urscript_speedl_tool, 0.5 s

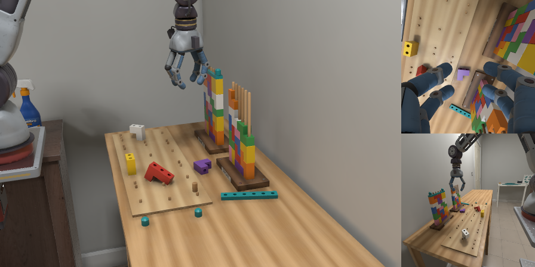R -48 297 1240, -2 100 8, 81 -3 59, 42, tips 19 -29 147, 18 29 147, -18 29 147, -18 -29 147. Camera 1386, -1 35 94, 100 4 0

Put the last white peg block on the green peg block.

speedl(in_tool([0.209, -0.040, 0.104, 0.04, -0.07, -0.50]), a=5)
rq_move(170)
set_thumb([0.000, 0.000, 0.000])
set_index([0.000, 0.000, 0.000])
set_middle([0.000, 0.000, 0.000])
set_ring([0.000, 0.000, 0.000])
